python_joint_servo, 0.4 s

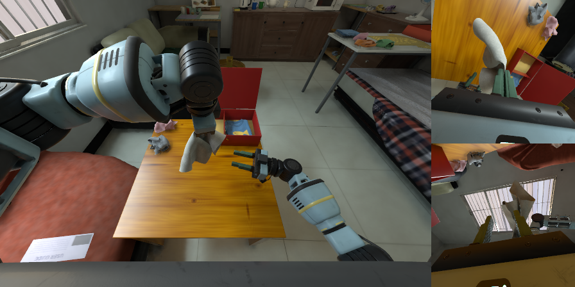R joints 50 22 -24 80 122 -59 -95, 540 -81 746, 23 97 6, -97 23 -1, 44. L joints 123 18 -81 103 72 -102 6, 528 43 920, 34 9 -94, 91 23 35, 2. Torso joints 328. Base. Head 0 50. Camera 216 0 1224, 64 0 -77, 0 -100 0
right.servo_j([0.870, 0.383, -0.425, 1.392, 2.127, -1.030, -1.659])
right.gripper.move(0.044)
left.servo_j([2.142, 0.308, -1.415, 1.791, 1.255, -1.776, 0.103])
left.gripper.move(0.002)
torso.move(0.328)
base.move(0.000, 0.000, 0.000)
head.move(-0.001, 0.872)

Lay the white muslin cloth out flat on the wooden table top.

right.servo_j([0.775, 0.339, -0.392, 1.479, 2.105, -0.881, -1.683])
right.gripper.move(0.041)
left.servo_j([2.210, 0.275, -1.500, 1.738, 1.326, -1.761, 0.276])
left.gripper.move(0.003)
torso.move(0.330)
